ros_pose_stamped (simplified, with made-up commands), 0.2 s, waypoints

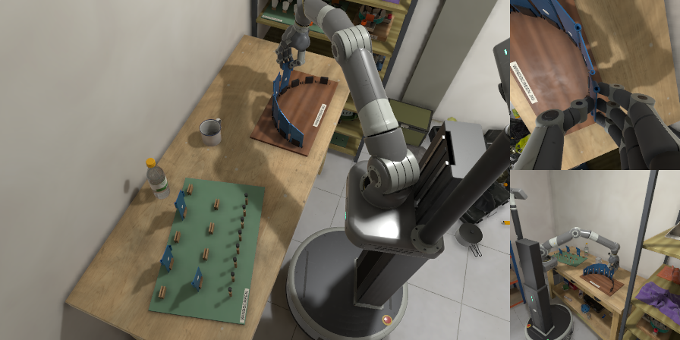R 421 -631 176, 18 5 -98, 79 -60 12, 0, tips 0 -12 175, 30 10 177, 0 8 177, -30 9 178. Base. Camera 361 697 1338, 9 -55 -83, -99 -15 0
pose: {position: {x: 0.4212, y: -0.6308, z: 0.1756}, orientation: {x: 0.889, y: 0.448, z: 0.093, w: 0.019}}
gripper: {position: 0.0000}
thumb: {thumb_x: 0.0000, thumb_y: -0.0116, thumb_z: 0.1747}
index: {index_x: 0.0303, index_y: 0.0097, index_z: 0.1773}
middle: {middle_x: 0.0000, middle_y: 0.0084, middle_z: 0.1774}
ring: {ring_x: -0.0303, ring_y: 0.0089, ring_z: 0.1775}
base: {forward: 0.0000, left: 0.0000, turn_left: 0.000}

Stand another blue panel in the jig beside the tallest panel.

pose: {position: {x: 0.4211, y: -0.6302, z: 0.1664}, orientation: {x: 0.889, y: 0.449, z: 0.092, w: 0.023}}
gripper: {position: 0.0005}
thumb: {thumb_x: 0.0000, thumb_y: 0.0029, thumb_z: 0.1677}
index: {index_x: 0.0303, index_y: 0.0020, index_z: 0.1740}
middle: {middle_x: 0.0000, middle_y: 0.0014, middle_z: 0.1739}
ring: {ring_x: -0.0303, ring_y: 0.0012, ring_z: 0.1745}
base: {forward: 0.0001, left: 0.0000, turn_left: 0.000}
